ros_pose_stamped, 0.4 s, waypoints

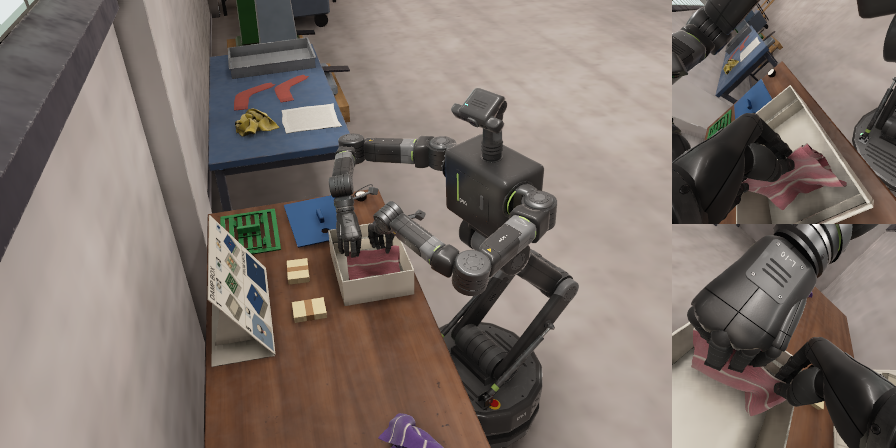R 459 -127 145, 0 1 -100, 36 93 0, 0, tips 14 36 125, 19 52 126, 4 52 125, -13 47 122, -28 49 109. L 360 -90 145, 0 0 -100, 35 94 0, 0, tips 14 -36 125, 20 -51 126, 4 -51 125, -13 -49 122, -28 -49 110. Base. Camera 1219 1210 1356, -38 -72 -58, -86 51 -7
right_pose: {position: {x: 0.4590, y: -0.1273, z: 0.1455}, orientation: {x: -0.183, y: -0.983, z: -0.003, w: 0.001}}
right_gripper: {position: 0.0002}
right_thumb: {thumb_x: 0.0140, thumb_y: 0.0364, thumb_z: 0.1251}
right_index: {index_x: 0.0193, index_y: 0.0516, index_z: 0.1259}
right_middle: {middle_x: 0.0044, middle_y: 0.0517, middle_z: 0.1253}
right_ring: {ring_x: -0.0128, ring_y: 0.0475, ring_z: 0.1219}
right_little: {little_x: -0.0280, little_y: 0.0488, little_z: 0.1095}
left_pose: {position: {x: 0.3603, y: -0.0899, z: 0.1450}, orientation: {x: 0.180, y: 0.984, z: -0.001, w: 0.001}}
left_gripper: {position: 0.0002}
left_thumb: {thumb_x: 0.0140, thumb_y: -0.0356, thumb_z: 0.1255}
left_index: {index_x: 0.0196, index_y: -0.0507, index_z: 0.1257}
left_middle: {middle_x: 0.0036, middle_y: -0.0509, middle_z: 0.1254}
left_ring: {ring_x: -0.0130, ring_y: -0.0490, ring_z: 0.1222}
left_little: {little_x: -0.0279, little_y: -0.0492, little_z: 0.1096}
base: {forward: 0.0000, left: 0.0000, turn_left: 0.000}

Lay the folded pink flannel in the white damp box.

right_pose: {position: {x: 0.4317, y: -0.1999, z: 0.0788}, orientation: {x: -0.184, y: -0.983, z: -0.003, w: 0.001}}
right_gripper: {position: 0.0000}
right_thumb: {thumb_x: 0.0175, thumb_y: 0.0600, thumb_z: 0.1163}
right_index: {index_x: 0.0196, index_y: 0.0392, index_z: 0.1211}
right_middle: {middle_x: 0.0047, middle_y: 0.0463, middle_z: 0.1225}
right_ring: {ring_x: -0.0127, ring_y: 0.0478, ring_z: 0.1218}
right_little: {little_x: -0.0279, little_y: 0.0487, little_z: 0.1095}
left_pose: {position: {x: 0.3323, y: -0.1630, z: 0.0790}, orientation: {x: 0.179, y: 0.984, z: -0.001, w: 0.001}}
left_gripper: {position: 0.0000}
left_thumb: {thumb_x: 0.0178, thumb_y: -0.0617, thumb_z: 0.1159}
left_index: {index_x: 0.0194, index_y: -0.0381, index_z: 0.1207}
left_middle: {middle_x: 0.0043, middle_y: -0.0450, middle_z: 0.1225}
left_ring: {ring_x: -0.0125, ring_y: -0.0479, ring_z: 0.1216}
left_little: {little_x: -0.0278, little_y: -0.0491, little_z: 0.1096}
